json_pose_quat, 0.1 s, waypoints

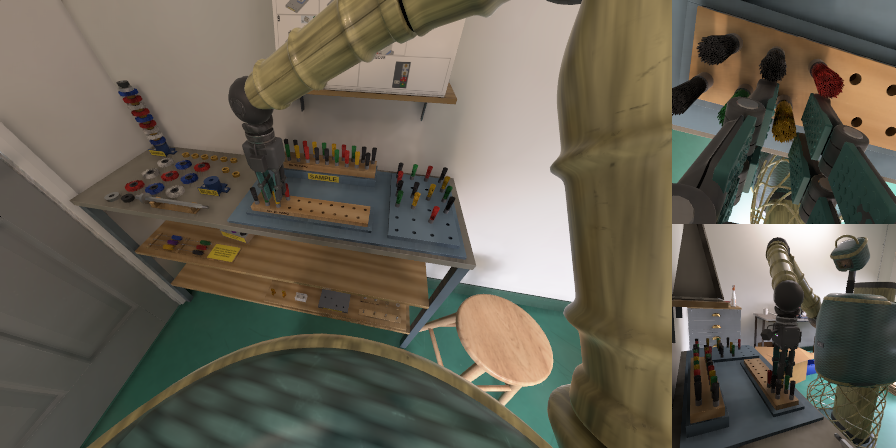R 563 311 92, 1 0 -100, 5 -100 0, 21. Base. Camera 127 20 486, 66 17 -73, 25 -97 0
{"arm": {"position": [0.563, 0.311, 0.092], "rotation": [0.000, -1.000, -0.024, -0.003], "gripper": 0.021}, "base": [0.000, 0.000, 0.000]}

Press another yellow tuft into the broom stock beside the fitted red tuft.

{"arm": {"position": [0.573, 0.270, 0.154], "rotation": [0.001, -1.000, -0.021, -0.002], "gripper": 0.034}}
